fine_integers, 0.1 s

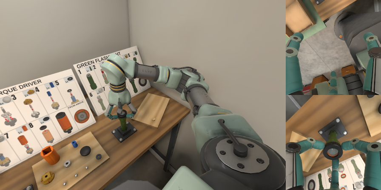R 453 -285 125, 0 0 -100, 91 41 0, 44, tips 0 -30 133, 25 14 132, -23 20 133. L 247 192 366, 0 0 -100, 0 -100 0, 142, tips 0 82 147, 71 -41 147, -71 -41 147. Base. Head -44 39. Camera 87 -60 581, 56 -54 -63, -70 -72 0
45256,-28515,12504,17001,26413,34,4355,0,-3042,13341,2481,1367,13157,-2335,1975,13266,24750,19210,36587,31389,25,-50,14210,0,8201,14656,7110,-4104,14652,-7110,-4104,14653,0,0,0,-7699,6786

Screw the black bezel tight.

45232,-28561,13266,16775,26570,30,5500,0,-3442,13841,3281,1867,13958,-3085,2175,13966,24730,19210,36593,31385,23,-33,14210,0,8201,14656,7110,-4104,14652,-7110,-4104,14652,2,1,-1,-7694,6786
